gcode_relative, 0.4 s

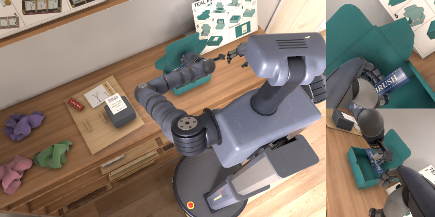R 397 -198 192, 11 14 -98, 64 75 18, 55, tips 15 11 124, 23 81 125, 6 81 126, -10 40 67, -21 39 59. L 534 -22 101, 22 2 -98, -97 -11 -22, 27, tips 15 -24 124, 21 -67 125, 4 -67 125, -12 -66 121, -28 -64 110. Base. Camera -151 394 1171, 41 -15 -90, -37 -93 -1

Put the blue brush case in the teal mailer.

T1 G91 G1 X0.0 Y0.0 Z0.0 A0.0 B0.0 C0.0 S54.8
T2 G91 G1 X0.8 Y-0.2 Z-18.3 A0.0 B0.0 C0.0 S12.1
